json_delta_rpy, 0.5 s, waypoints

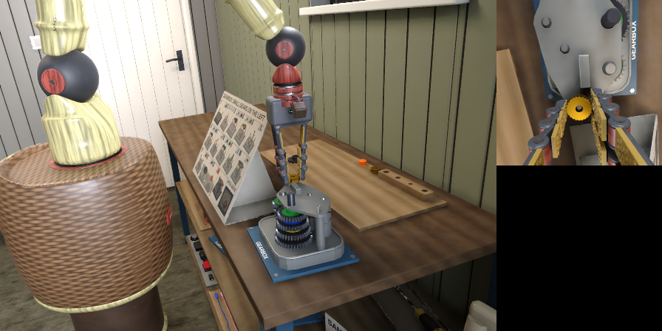R 521 -85 147, -1 0 -100, -98 -19 0, 28. Base. Camera 428 -911 494, -1 93 -36, 99 -3 -10

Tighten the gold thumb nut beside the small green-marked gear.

{"arm": {"position": {"x": -0.3, "y": 0.3, "z": -0.3}, "rotation": {"roll": 0.0, "pitch": 0.0, "yaw": -21.3}, "grip": 0.17}, "base": {"forward": 0.2, "left": 0.0, "turn_left": 0.0}}
